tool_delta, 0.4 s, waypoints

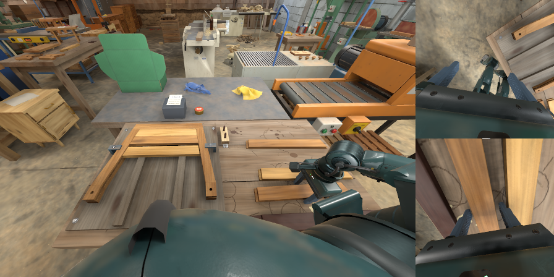R 340 488 209, -1 100 0, -5 0 100, 62. L -405 232 18, 0 100 1, 68 0 73, 110. Base. Head -17 46. Camera 501, 0 72 69, 100 0 0

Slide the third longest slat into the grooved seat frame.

R500500500500500500474 L500500500 B500500500 E500500
